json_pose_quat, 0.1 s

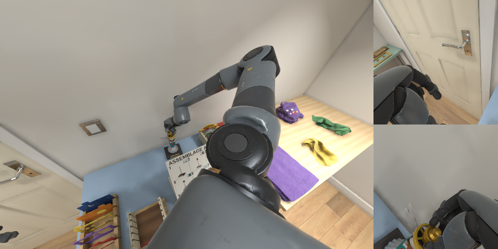R 473 -436 223, -1 -2 -100, 96 -28 0, 23, tips 17 28 124, 26 69 125, 6 65 125, -13 40 67. L 547 209 331, 11 -26 -96, -85 -52 4, 26, tips 17 -17 123, 26 -75 125, 6 -43 75, -13 -40 66. Base. Head -55 45. Camera 97 -67 801, 41 -58 -70, -82 -57 0
{"right": {"position": [0.473, -0.436, 0.223], "rotation": [0.005, 0.800, 0.600, -0.009], "gripper": 0.023, "thumb": [0.017, 0.028, 0.124], "index": [0.026, 0.069, 0.125], "middle": [0.006, 0.065, 0.125], "ring": [-0.013, 0.040, 0.067]}, "left": {"position": [0.547, 0.209, 0.331], "rotation": [0.087, 0.864, -0.483, 0.113], "gripper": 0.026, "thumb": [0.017, -0.017, 0.123], "index": [0.026, -0.075, 0.125], "middle": [0.006, -0.043, 0.075], "ring": [-0.013, -0.040, 0.066]}, "base": [0.000, 0.000, 0.000], "head": [-0.961, 0.779]}

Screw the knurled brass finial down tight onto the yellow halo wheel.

{"right": {"position": [0.473, -0.434, 0.223], "rotation": [0.003, 0.882, 0.471, -0.009], "gripper": 0.019, "thumb": [0.017, 0.031, 0.123], "index": [0.026, 0.066, 0.125], "middle": [0.006, 0.061, 0.124], "ring": [-0.013, 0.040, 0.066]}, "left": {"rotation": [0.086, 0.864, -0.483, 0.114], "thumb": [0.016, -0.017, 0.123], "middle": [0.006, -0.044, 0.074], "ring": [-0.013, -0.041, 0.066]}}
